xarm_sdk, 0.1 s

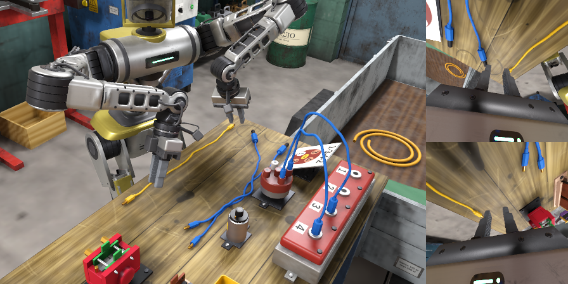R 371 -199 90, 20 -37 -91, 96 -13 26, 26. L 261 186 88, -1 38 -92, -84 -50 -20, 26. Base. Camera 1054 -646 767, -61 56 -56, 64 76 7
right.set_servo_cartesian([371.5, -199.2, 89.8, 163.9, 19.4, 76.6])
right.set_gripper_position(202)
left.set_servo_cartesian([260.8, 185.9, 87.9, -168.1, 19.1, -55.1])
left.set_gripper_position(204)
base.move(0.0, 0.0, 0.0)

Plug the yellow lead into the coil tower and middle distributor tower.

right.set_servo_cartesian([342.8, -217.4, 77.3, 167.1, 27.1, 83.3])
left.set_servo_cartesian([235.7, 199.2, 76.4, -170.9, 26.8, -60.2])
